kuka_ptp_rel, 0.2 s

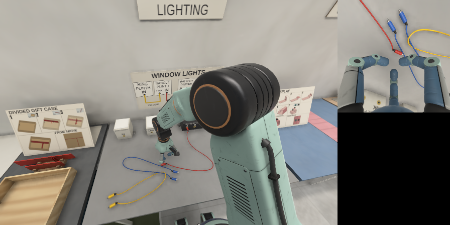R joints -22 24 114 -1 41 -71, 359 166 78, -13 -1 -99, -8 100 0, 24, tips 0 -20 133, 18 10 132, -17 10 133. Torso joints 270. Base. Head -9 43. Camera 55 197 705, 72 -12 -68, -16 -99 0

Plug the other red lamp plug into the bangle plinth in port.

PTP_REL {A1 0.34, A2 3.23, A3 1.79, A4 0.20, A5 -5.23, A6 -1.88}
GRIP(24.2)
